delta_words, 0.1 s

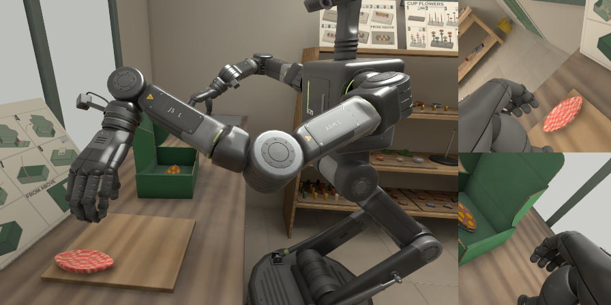R -118 236 977, -19 98 -9, -88 -21 -42, 50, tips 14 15 125, 21 79 125, 4 80 125, -12 80 122, -27 82 109. L -231 261 402, 0 100 -1, 27 1 96, 58, tips 15 -10 124, 21 -83 126, 4 -83 126, -12 -85 122, -27 -87 110. Base. Camera 1167, 1 35 94, 100 -4 0

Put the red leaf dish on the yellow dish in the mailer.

R right 0 open 1t500500500i500499500m500500500r500500500l500500500 L left 22 near 29 tipnear 1 ccw 10 open 1t500500500i500499500m500499500r500501500l500501500 B500500500
